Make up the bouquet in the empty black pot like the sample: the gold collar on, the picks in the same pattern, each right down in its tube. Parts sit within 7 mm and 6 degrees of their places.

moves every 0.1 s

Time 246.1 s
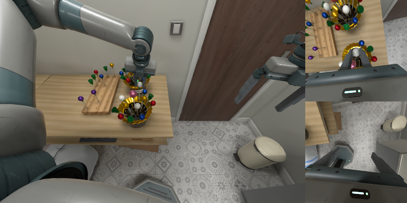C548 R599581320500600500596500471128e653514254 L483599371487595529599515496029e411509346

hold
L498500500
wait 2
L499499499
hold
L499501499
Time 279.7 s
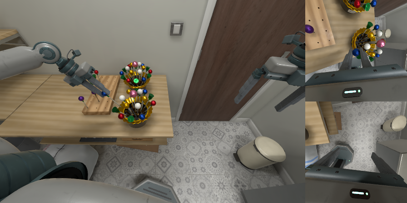C547 R600581320500600500596500471128e654514254 L441605358549587508587451498029e345548295

L511519498500500499500
hold
hold
hold
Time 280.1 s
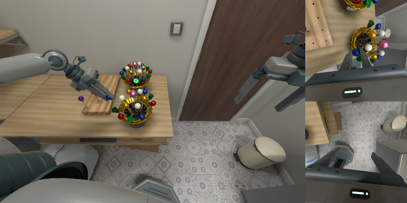C548 R600581320500600500596500471128e654514254 L444610357550587507587451498029e346549296

hold
hold
hold
hold
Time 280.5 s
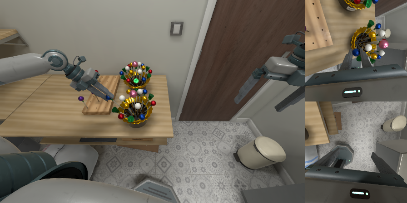C548 R600581320500600500596500471128e654514254 L444610357550587507587450498029e346549296

L500499499
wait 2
L502502499
L504504499
L506508499
L507511499
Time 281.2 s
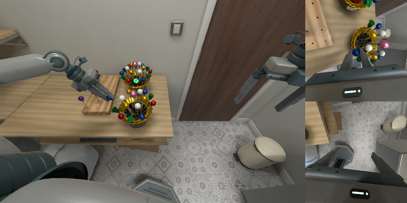C548 R600581320500600500596500471128e654514254 L444611357550587507587450498029e346548297

L510516499
L512520498
L512521498
L511519498e507496512
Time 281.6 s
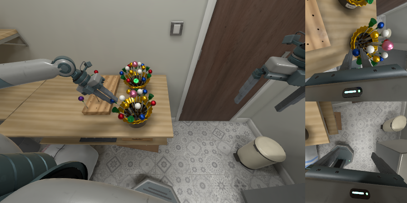C548 R600581320500600500596500471128e654514254 L448617357549587507587451498029e348548300

L508512499
hold
L501501499
hold
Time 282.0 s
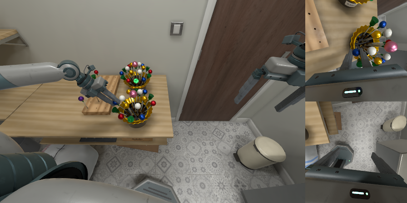C548 R600581320500600500596500471128e654514254 L450621357550587507587450498029e349547302

hold
hold
L500499499500500500511
hold
hold
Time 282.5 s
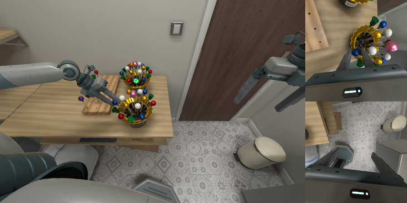C548 R600581320500600500596500471128e654514254 L450621357550587507587450498040e349547302

hold
L499496498
L490483499
L479470502501500501500
L465468515501500504500
